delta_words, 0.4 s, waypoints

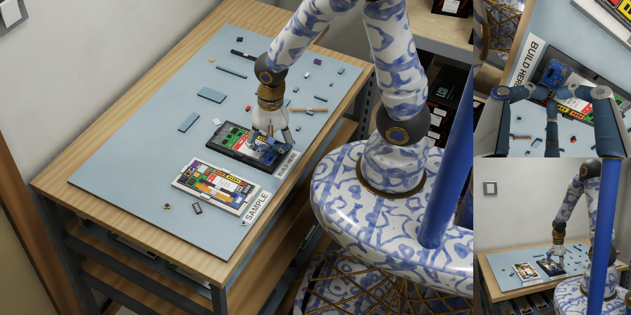R 46 1089 1024, -1 100 0, -85 -1 52, 15, tips 0 -16 132, 13 8 132, -13 8 132. Base. Camera 1120, -2 74 67, 100 3 0

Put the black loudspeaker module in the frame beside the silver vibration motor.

R up 16 open 1t500500500i500500500m500500500 B500500500
